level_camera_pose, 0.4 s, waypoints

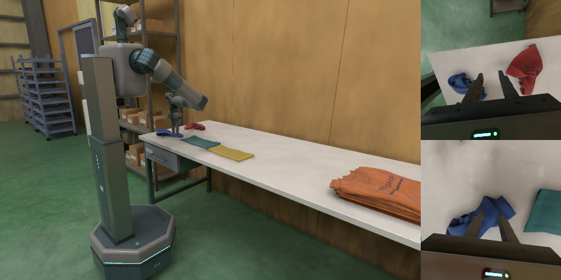R -281 525 1895, 0 100 0, 69 0 -72, 42. L -310 395 2073, 0 100 0, 70 0 72, 45. Base. Camera 1356, 0 30 96, 100 1 0
R430631724500600500569500428042 L422599768500600500570500572045 B500500500

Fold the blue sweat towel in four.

R430633724500600500569500428042
